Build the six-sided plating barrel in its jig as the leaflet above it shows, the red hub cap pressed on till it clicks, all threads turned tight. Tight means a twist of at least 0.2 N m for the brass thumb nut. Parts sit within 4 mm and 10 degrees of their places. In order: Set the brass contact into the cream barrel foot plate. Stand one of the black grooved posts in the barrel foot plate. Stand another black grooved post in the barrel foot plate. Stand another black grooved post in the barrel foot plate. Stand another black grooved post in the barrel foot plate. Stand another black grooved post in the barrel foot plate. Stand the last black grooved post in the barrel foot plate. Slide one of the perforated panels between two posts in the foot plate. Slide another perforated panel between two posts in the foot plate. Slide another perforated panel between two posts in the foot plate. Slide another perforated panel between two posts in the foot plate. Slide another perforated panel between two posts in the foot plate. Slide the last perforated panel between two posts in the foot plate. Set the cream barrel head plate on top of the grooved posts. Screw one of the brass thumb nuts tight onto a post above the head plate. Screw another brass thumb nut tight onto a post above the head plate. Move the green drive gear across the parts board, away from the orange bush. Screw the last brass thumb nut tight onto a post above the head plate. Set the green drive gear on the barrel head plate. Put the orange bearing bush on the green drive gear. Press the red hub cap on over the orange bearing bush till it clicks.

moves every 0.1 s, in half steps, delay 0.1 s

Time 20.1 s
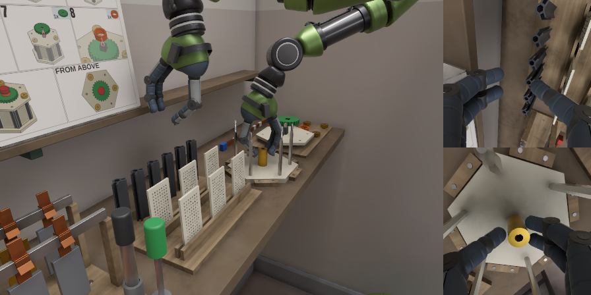C521 R525574432510599507595489530033t500474645i512523646m488524647e613475439 L474538394461591513578540453030t500524646i512477647m488477647e563481365

R503418502t500472500i500528500m500527500 L512488515500498500500
R506404501t500479499i500523499m500523499 L524482529
R507402507497502501500t500488499i500514499m500514499 L538492552
R514406518496506500500 L548508570498500499500
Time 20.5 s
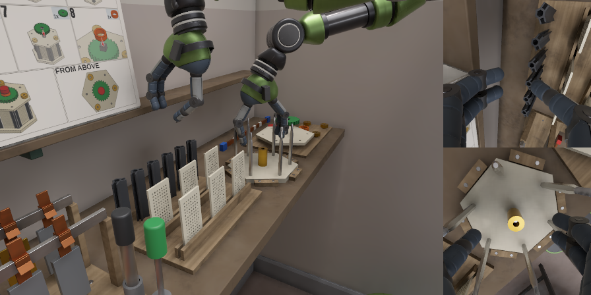C521 R525562432509599507595489530088t500446646i512551647m488551647e619478440 L475536397461591513579540453030t500524646i512477647m488477647e563481365

R530412550490514501500t500498500 L552522575498502496500
R549418585487524502500 L550530571497504493500
R564432613486530503500 L549540573492502486500
R573446625486534503500 L550550576488500478500
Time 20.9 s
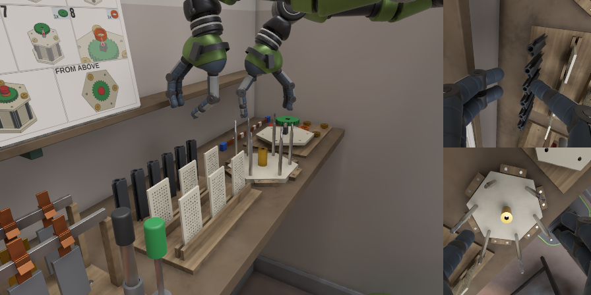C521 R529547439509600501597491523099t500441645i512557647m488557646e628482443 L483539408463592512579538452030t500524646i512477647m488477647e565481368

R577458630486538503500 L541556563486498477500
R578464631489540503500 L527558543489496479500
R578464631488540504500 L511558524
R578466631490542505500 L499558513
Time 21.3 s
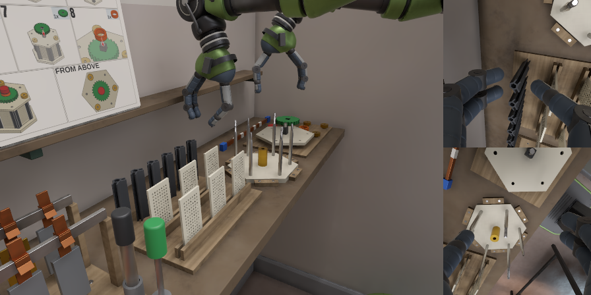C521 R543537464505599490600495499099t500441645i512558647m488557646e643485447 L490550420476597504584523451030t500524646i512477647m488477647e558476378

R578472631489542507500 L492552509
R575482625489542507500 L488542509500500500500
R563508603491536506500 L489528507
R544530572494526506500 L492518505
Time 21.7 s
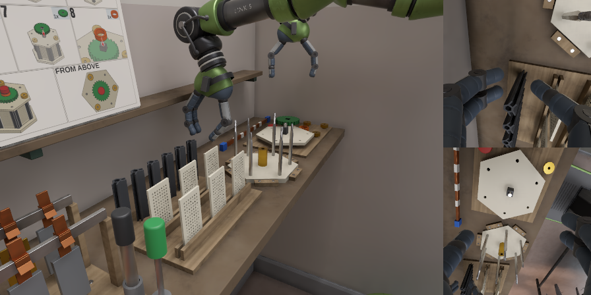C521 R556533486497598482597498474099t500441645i512558647m488557646e649486448 L489559422477597503585522451030t500524646i512477647m488477647e553473382

R525532539495514504500 L496508502
hold
hold
hold
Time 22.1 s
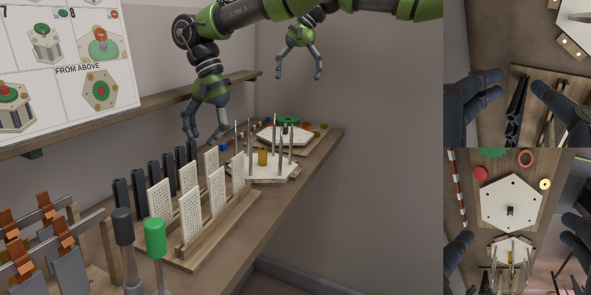C521 R560537494493598479594500466099t500441645i512558647m488557646e650486448 L488561423477597503585522451030t500524646i512477647m488477647e551472382

hold
hold
R501500498
L502498497
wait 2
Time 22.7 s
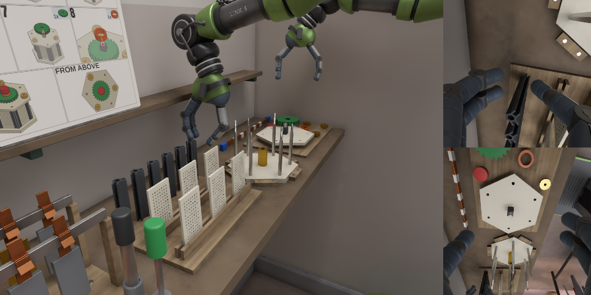C521 R560538494493598480594500466099t500441645i512558647m488557646e650486447 L488561423477597503584522451030t500524646i512477647m488477647e552472382

R502498497
hold
R501498498
L496500488
L485504467500498500500
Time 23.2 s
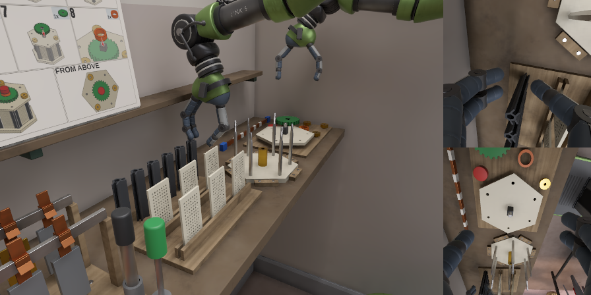C521 R560537493493598480594500466099t500441645i512558647m488557646e650486447 L488561422477597503584522451030t500524646i512477647m488477647e552472382

L476508452
L473508445
L477504457
L488502474
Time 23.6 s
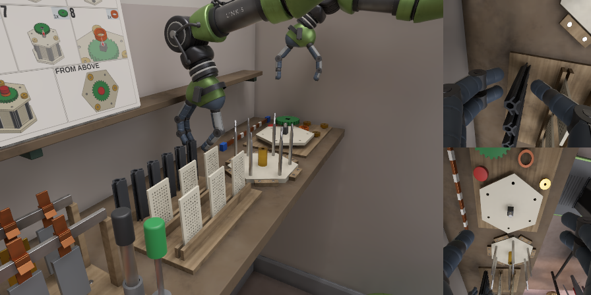C521 R559537493493598480594500466099t500441645i512558647m488557646e650486447 L484562416477597503585522452030t500524646i512477647m488477647e550472380

hold
hold
hold
Lt500496500i500504500m500504500
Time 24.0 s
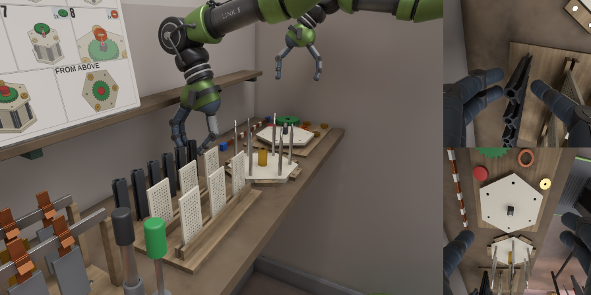C521 R559537493493598480594500466099t500441645i512558647m488557646e650486447 L482563413477597503585522452030t500524646i512477647m488477647e549472379

Lt500495500i500505500m500505500
Lt500495500
Lt500495500i500505500m500505500
Lt500495500i500505500m500505500
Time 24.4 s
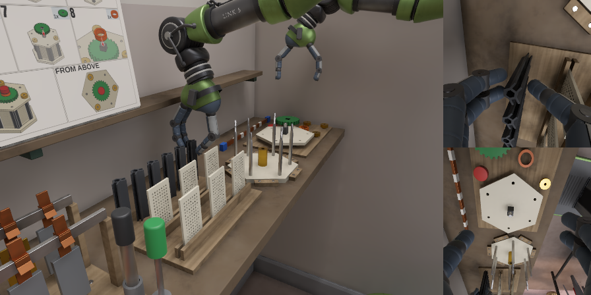C521 R559537493493598480594500466099t500441645i512558647m488557646e650486447 L482563413477597503585522452022t500520646i512481647m488481647e549472379

Lt500495500i500505500m500505500
Lt500495500i500505500m500505500
Lt500495500i500505500m500505500
Lt500495500i500505500m500505500
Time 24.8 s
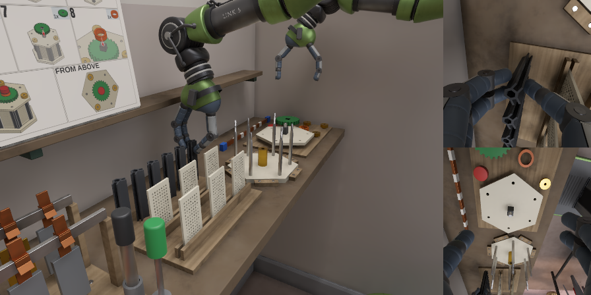C521 R559537493493598480594500466099t500441645i512558647m488557646e650486447 L482563413477597503585522452011t500514646i512486647m488486647e549472379

Lt500499500i500505500m500505500
Li500506500m500506500
Li500506499m500507499
Lt500497499i500502499m500502499
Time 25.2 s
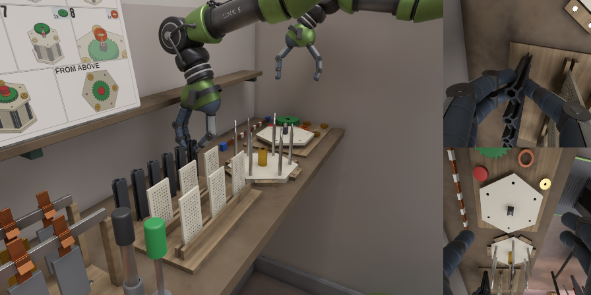C521 R559537493493598480594500466099t500441645i512558647m488557646e650486447 L482563413477597503585522452006t500513646i512491647m488490648e549472379

Lt500493498i500504498m500504498
Lt500489496i500506497m500506497
L501498498t500489496i500507497m500507497
L501496498
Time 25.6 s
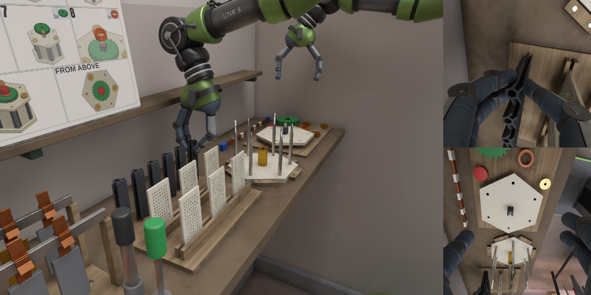C521 R559537493493598480594500466099t500441645i512558647m488557646e650486447 L483563413477597503585522452003t500512646i512491647m488491647e549472379

L501486498
L503476499t500491496
L503468499
L503466499
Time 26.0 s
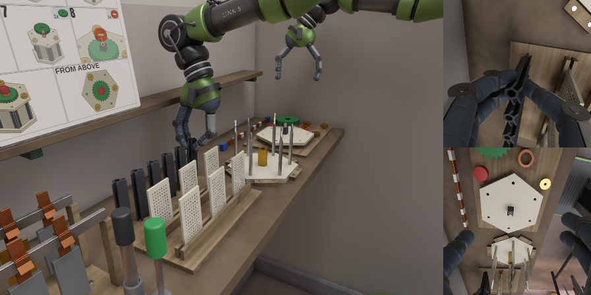C521 R559537493493598480594500466099t500441645i512558647m488557646e650486447 L482561413477597503585522452003t500511646i512491647m488491647e551473378

L501472498
L501480498
L508486495
L514486492
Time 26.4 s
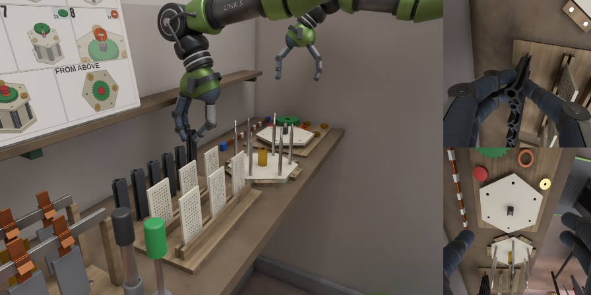C521 R559537493493598480594500466099t500441645i512558647m488557646e650486447 L482557413477597503585522452003t500511646i512491647m488491647e552474377

L519474488
L519458488502500501500
L515444491505502508500
L513438494508510514500
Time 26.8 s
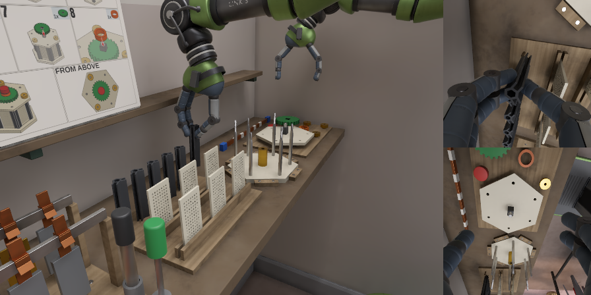C521 R559537493493598480594500466099t500441645i512558647m488557646e650486447 L485553411477597503585522452003t500511646i512491647m488491647e556476375

L523434500509540520500
L540432508507574523500
L562438517499602516500
L581446525492616509500
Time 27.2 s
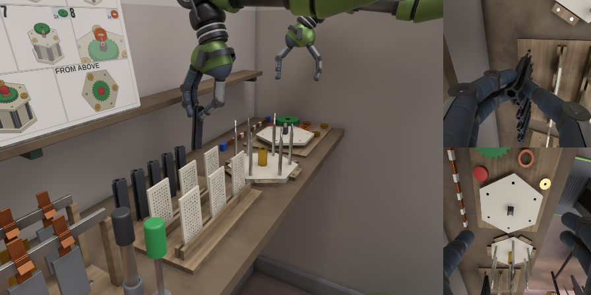C521 R559537493493598480594500466099t500441645i512558647m488557646e650486448 L488541412469594514571533438003t500511646i512491647m488491647e567481369

L596456531484620499500
L605462535481620493500
L609466540481620488500
L611468538484620488500
